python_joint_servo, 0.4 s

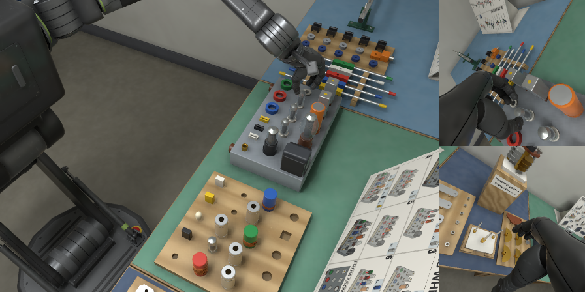R joints 115 75 -91 116 -104 84 -128, 443 -352 248, 0 0 -100, 98 -19 0, 96, tips 15 -12 123, 21 106 124, 4 106 125, -13 107 122, -28 104 102. L joints 112 59 -120 83 62 -80 92, 534 510 114, -3 4 -100, -42 -91 -3, 30, tips 15 -25 124, 23 -70 125, 6 -69 125, -10 -40 66, -21 -39 60. Torso joints 305. Base. Camera 773 -259 807, -35 54 -77, 84 54 -1
right.servo_j([2.008, 1.304, -1.580, 2.033, -1.816, 1.469, -2.226])
right.gripper.move(0.096)
right.move_thumb(0.015, -0.012, 0.123)
right.move_index(0.021, 0.106, 0.124)
right.move_middle(0.004, 0.106, 0.125)
right.move_ring(-0.013, 0.107, 0.122)
right.move_little(-0.028, 0.104, 0.102)
left.servo_j([1.949, 1.033, -2.097, 1.444, 1.090, -1.392, 1.598])
left.gripper.move(0.030)
left.move_thumb(0.015, -0.025, 0.124)
left.move_index(0.023, -0.070, 0.125)
left.move_middle(0.006, -0.069, 0.125)
left.move_ring(-0.010, -0.040, 0.066)
left.move_little(-0.021, -0.039, 0.060)
torso.move(0.305)
base.move(0.000, 0.000, 0.000)

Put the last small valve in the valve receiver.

right.servo_j([2.006, 1.304, -1.582, 2.034, -1.818, 1.467, -2.226])
left.servo_j([2.009, 1.033, -2.061, 1.438, 1.114, -1.463, 1.537])
left.move_index(0.024, -0.069, 0.125)
left.move_little(-0.021, -0.040, 0.059)
torso.move(0.306)
